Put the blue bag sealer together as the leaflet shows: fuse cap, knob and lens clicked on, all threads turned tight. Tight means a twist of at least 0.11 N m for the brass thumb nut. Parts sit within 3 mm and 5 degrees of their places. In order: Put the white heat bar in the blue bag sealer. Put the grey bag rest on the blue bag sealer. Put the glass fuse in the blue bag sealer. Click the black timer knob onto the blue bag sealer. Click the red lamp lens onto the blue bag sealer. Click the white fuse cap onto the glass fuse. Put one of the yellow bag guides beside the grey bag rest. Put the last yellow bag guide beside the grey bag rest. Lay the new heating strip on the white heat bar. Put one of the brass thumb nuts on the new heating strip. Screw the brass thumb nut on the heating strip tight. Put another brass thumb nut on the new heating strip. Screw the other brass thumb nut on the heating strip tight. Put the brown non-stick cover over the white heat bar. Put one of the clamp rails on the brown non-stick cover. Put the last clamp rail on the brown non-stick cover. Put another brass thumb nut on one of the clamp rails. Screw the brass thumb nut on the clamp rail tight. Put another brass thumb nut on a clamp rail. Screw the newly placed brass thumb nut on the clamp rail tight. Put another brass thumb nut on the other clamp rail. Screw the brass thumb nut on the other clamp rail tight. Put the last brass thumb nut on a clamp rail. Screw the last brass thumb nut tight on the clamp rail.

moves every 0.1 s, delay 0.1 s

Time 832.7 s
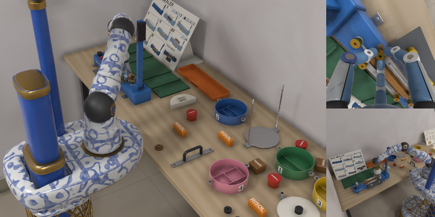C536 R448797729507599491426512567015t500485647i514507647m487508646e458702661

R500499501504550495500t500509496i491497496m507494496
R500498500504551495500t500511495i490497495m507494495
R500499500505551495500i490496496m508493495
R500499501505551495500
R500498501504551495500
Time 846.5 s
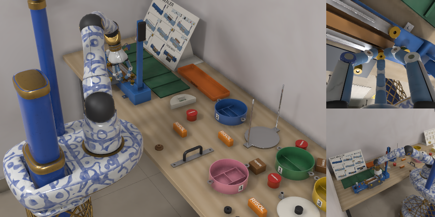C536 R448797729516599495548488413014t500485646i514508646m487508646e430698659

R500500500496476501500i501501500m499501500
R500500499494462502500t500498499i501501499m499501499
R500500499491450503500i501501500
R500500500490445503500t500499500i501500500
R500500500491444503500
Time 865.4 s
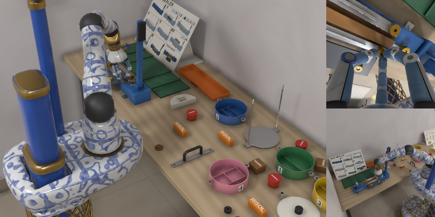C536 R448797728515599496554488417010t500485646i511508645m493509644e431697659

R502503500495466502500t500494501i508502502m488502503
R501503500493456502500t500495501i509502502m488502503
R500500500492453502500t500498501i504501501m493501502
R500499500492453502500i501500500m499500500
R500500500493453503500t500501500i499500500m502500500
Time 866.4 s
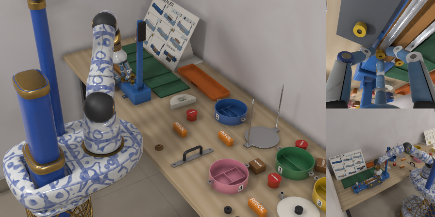C536 R448797729515599496573492568024t500480647i517510647m482510647e444697660

R500501500496474501500
R500500500498491501500
hold
hold
R500500499500501500500t500503500i497498500m503498500
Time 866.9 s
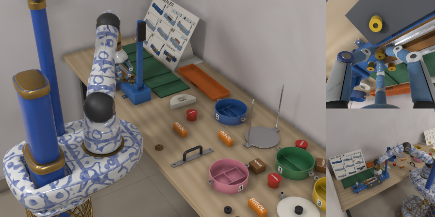C536 R448798729515599495555496584024t500480647i517510647m483510647e446697660

R500500499501503500500t500505500i496497500m505497500
R500500500502512499500t500505500i495497500
R500500500503521499500t500505500i495497500
R500500500504524499500t500502499i499500499
R500500500504524499500t500506497i493497496m508494496
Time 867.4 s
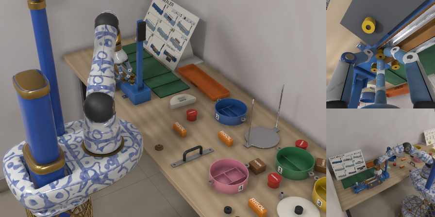C536 R448798729515599496575492565016t500484648i514507647m486509648e444697660

R500500500504524499500t500511494i486494492m514490491
R500499500504524499500t500512494i484493491m516489490
R500499500504524498500t500509496i487496494m512490493
R500499500504524498500i486498494
R500499500504524499500t500510495i483498493m511487492
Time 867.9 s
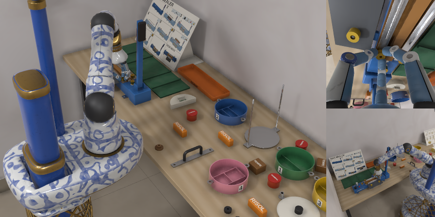C536 R448798729515599496596486524014t500485646i515504646m489511647e440697660

R500499500504524499500t500512494i481498491m512484490
R500499500504524499500t500513493i479497490m512482489
R500499500504523499500i480497490
R500499500503517499500i480498490m510480490
R500499500501511499500
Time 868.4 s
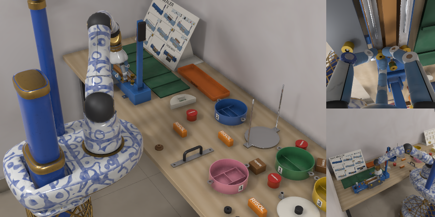C536 R448798729515599496597485482013t500485646i513504646m491512646e437697659

R499499499501508499500i481499491m509478490
R499499498501508499500
R499499498501508499500i482501492m509476489
R499499498501509500500
R499499498502515500500
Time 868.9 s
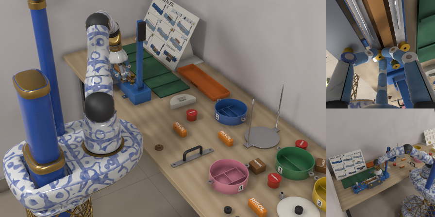C536 R448798729515599495593485465013t500485646i512504645m489512647e436697660

R499499498503520499500
R499499499503517499500i480502491
R500499500500500500500
hold
R500500499i480503491m514482488
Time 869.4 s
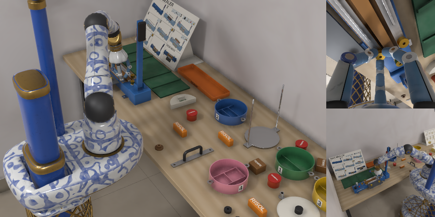C536 R448798729515599496586485452013t500486646i513504646m485507647e435698660

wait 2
Rt500511495i481501492m516485489
R500499499500500500500t500505498i492499497m507492496
Rt500499500i500500501m500499500
R500499499500500500500i501501500m499500500
R500498499t500499500m498500500
R500492500t500499499i501503499m498500499
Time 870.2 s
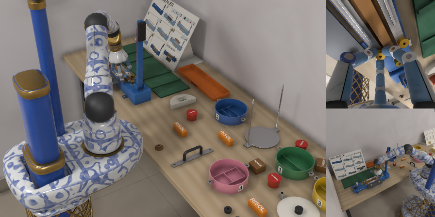C536 R448798729515599496587485452016t500484646i515504647m484508648e435697659

R500482500t500497499i502503499m497501499
R498469498500496501500t500490500i508507500m493505500
R496460494500489502500t500485501i512509501m489508500
R491460487500479504500t500482501i515511501m486510500
R485464481500470506500i512508500
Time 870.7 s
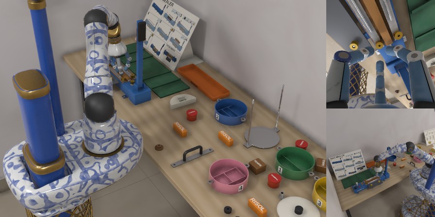C536 R447783727513599498592487463039t500471646i523512646m476513647e437687651

R480468477499465506500
R478471474498465506500
R479475475497469506500i501501500
R481479478497473505500
R486485483498483503500
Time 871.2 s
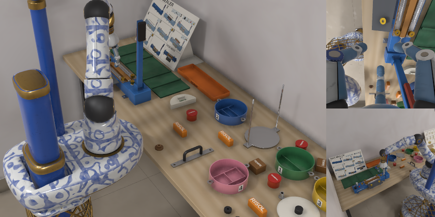C536 R436766714502600501597497524059t500462647i533518646m467519647e440673636

R491490489499493502500
R496495495499498501500
hold
hold
hold
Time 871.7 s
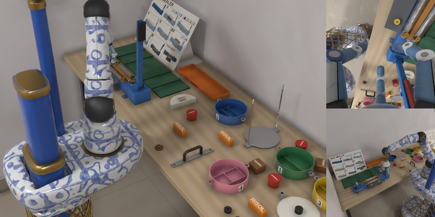C536 R432763710500600500594500535059t500462647i533519646m467519647e440672634

hold
hold
hold
hold
hold
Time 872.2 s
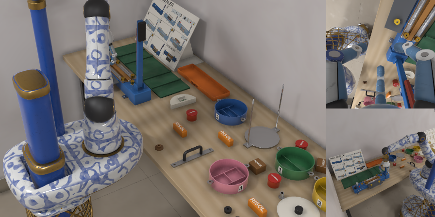C536 R432763710500600500594500535059t500462647i533519646m467519647e440672634

hold
hold
hold
hold
hold
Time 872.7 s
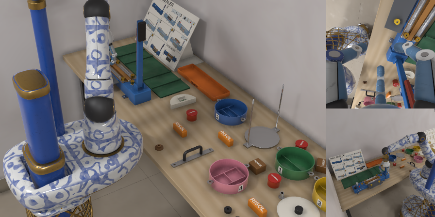C536 R432763710500600500594500535059t500462647i533519646m467519647e440672634

done
